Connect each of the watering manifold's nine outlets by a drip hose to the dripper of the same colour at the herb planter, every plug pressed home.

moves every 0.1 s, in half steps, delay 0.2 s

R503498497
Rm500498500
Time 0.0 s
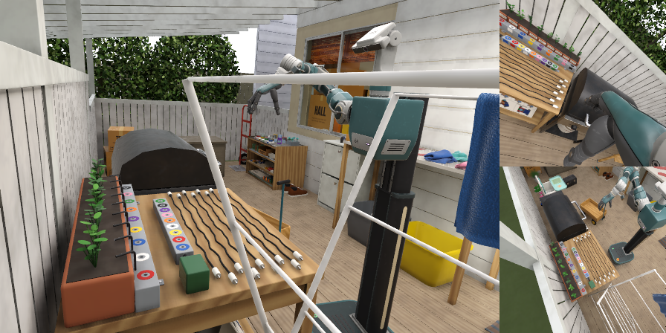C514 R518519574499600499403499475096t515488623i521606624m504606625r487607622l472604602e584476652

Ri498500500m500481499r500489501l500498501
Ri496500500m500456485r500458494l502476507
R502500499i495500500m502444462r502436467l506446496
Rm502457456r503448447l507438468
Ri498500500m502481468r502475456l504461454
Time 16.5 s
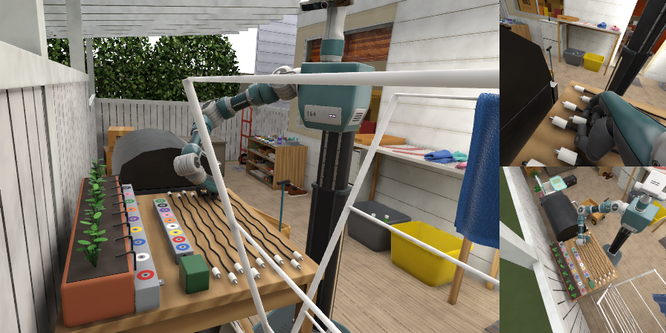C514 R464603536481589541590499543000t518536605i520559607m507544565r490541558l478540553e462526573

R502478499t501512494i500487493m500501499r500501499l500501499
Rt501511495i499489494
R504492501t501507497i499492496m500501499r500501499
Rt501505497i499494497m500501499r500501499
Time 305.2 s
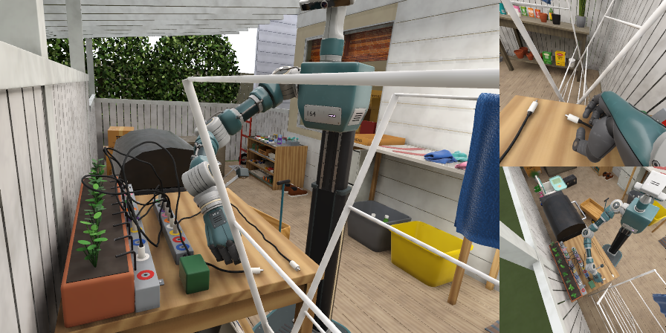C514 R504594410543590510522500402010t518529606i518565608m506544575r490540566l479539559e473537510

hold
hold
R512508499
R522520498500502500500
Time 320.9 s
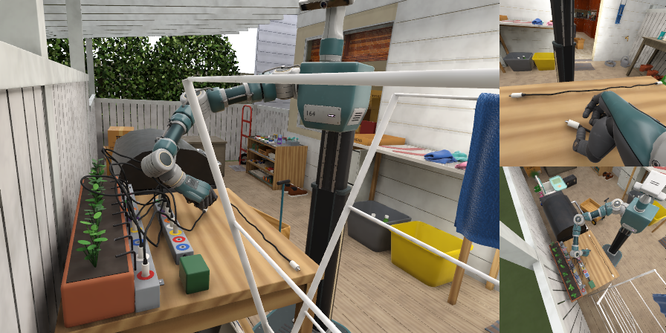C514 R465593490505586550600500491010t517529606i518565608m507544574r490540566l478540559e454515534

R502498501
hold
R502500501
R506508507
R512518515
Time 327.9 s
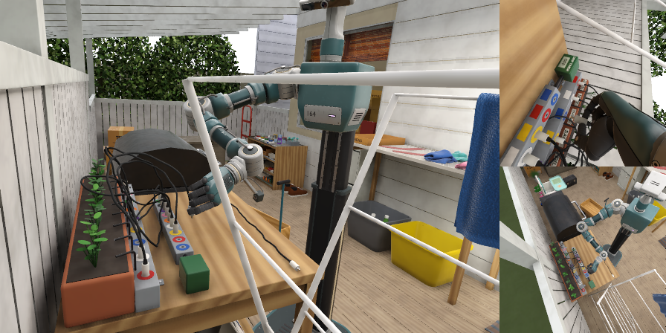C514 R465574430413549496505500400000t519537605i518560607m507545563r490543556l478542551e460522520

hold
hold
hold
hold
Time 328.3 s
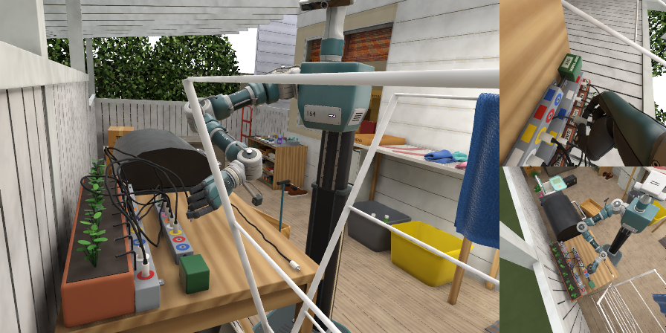C514 R465575430412548495505500400001t519537606i519560608m507545563r490543556l478542551e460522520

hold
hold
hold
R502512499501500502500
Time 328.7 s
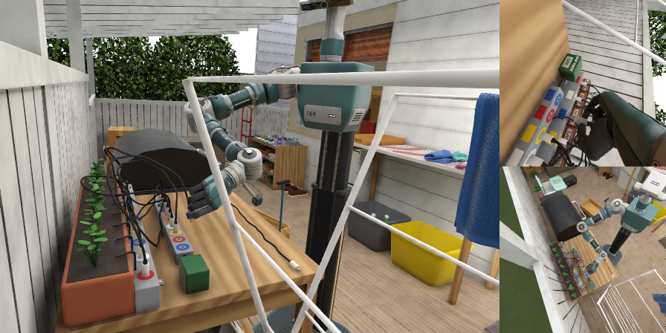C514 R465575430413548496505500400001t519537606i519560608m507545563r490543556l478542551e460522520

R502526499501500504500
R502540501500500506500
R498544501499500511500
R488540501499500511500
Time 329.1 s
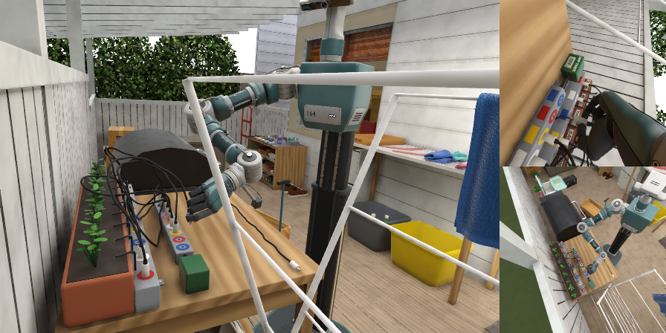C514 R464578430412547496505500400001t519537606i519560608m507545563r490543556l478542551e462525520

R477526500498498509500
R473514499498498507500
R477506500499500504500
R488500501
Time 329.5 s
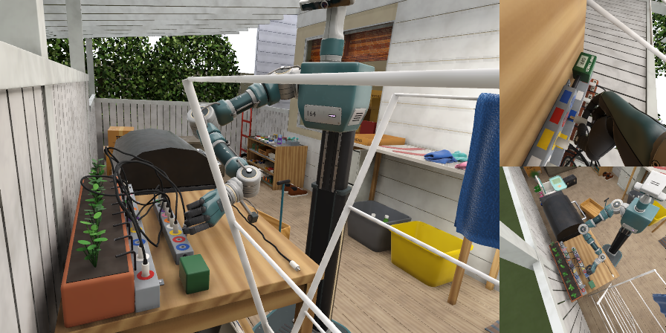C514 R460585430409541495505499400001t519537606i519560608m507545563r490543556l478542551e463528520

R498498501e497492497
hold
hold
hold
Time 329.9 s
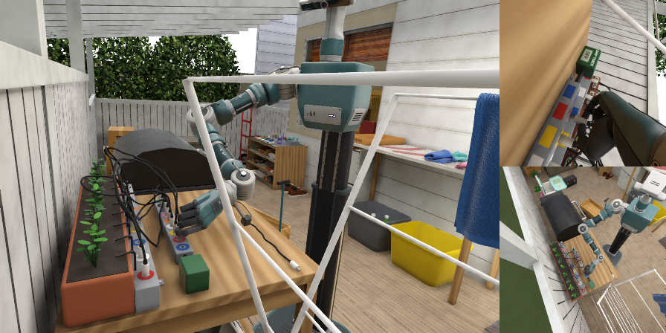C514 R458586430408539495505499400001t519537606i519560608m507545563r490543556l478542551e463527520

hold
R504500499498500501500
R504504499497500503500t501507497i501493496
R504506499
R502508499500500500500i501492496
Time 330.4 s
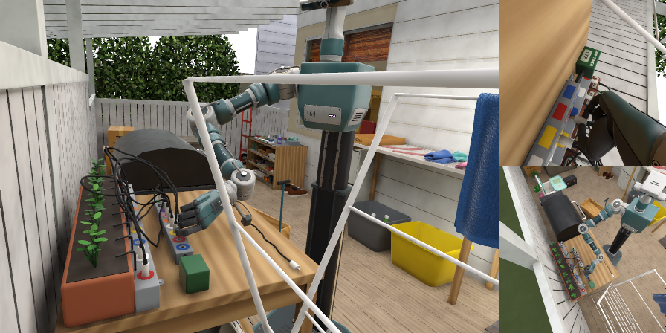C514 R458586430408539495505498400001t519537606i519560608m507545563r490543556l478542551e463528520

R500506500499500498500
R501508502499500496500
R503508503501500496500t501509495i502491495
R505510505501500496500t501511494i502489494
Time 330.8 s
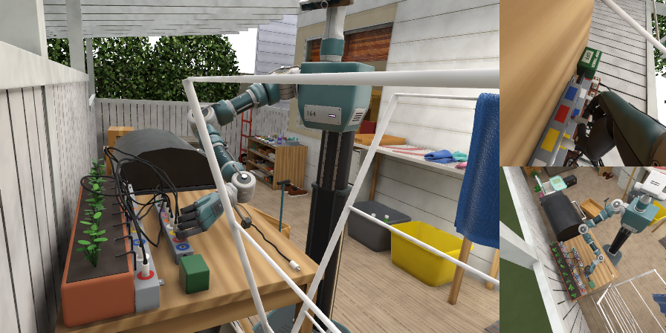C514 R458587430408539494505497400001t518537606i518560607m507545563r490543556l478542551e463528520

R503510505501500496500t502513494i502488493
R501512504500500494500t503514493i503486492
Rt503516492i503485491
Rt504516491i504484491
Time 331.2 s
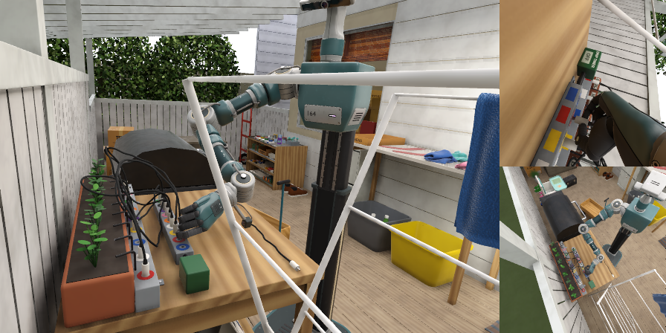C514 R458588430410542494505497400000t517537605i518560607m507545563r490543556l478542551e463528521

R503508503
hold
R503508503500502500500t504519488i504481488
R503512505492504500500t505526481i506475482
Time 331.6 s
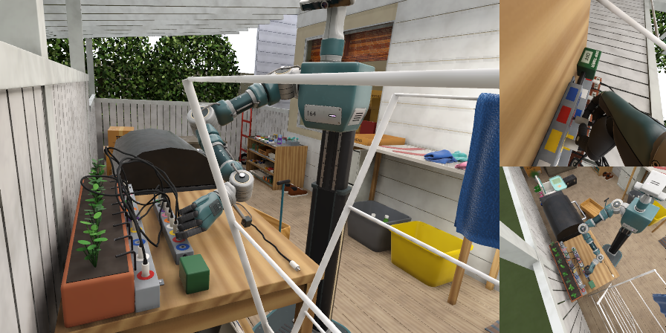C514 R458588430410544494505496400000t517538605i518560607m507545563r490543556l478542551e463528521

R503518505482508501500t506527480i507475481
R504522507477510500500
R504524507479508499500
R508524506483506498500
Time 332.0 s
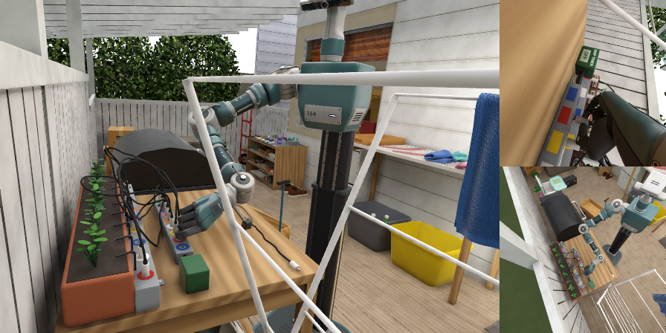C514 R458589431410543494501487401000t516538605i518560606m507545563r490543556l478542551e465532522

R509526504489506499500
R508526500491504498500
R504528499491504498500t508526480i506474482
R503524503492504500500
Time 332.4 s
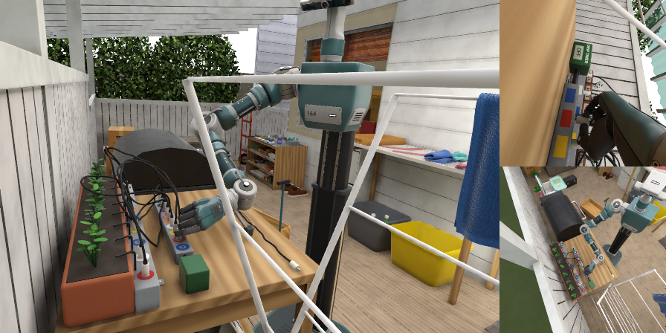C514 R458590431410543493496474403000t514539605i518560606m507545563r490543556l478542551e467536522

R502524508492504500500
R502524508492504500500
R504526507491504498500
R506524507
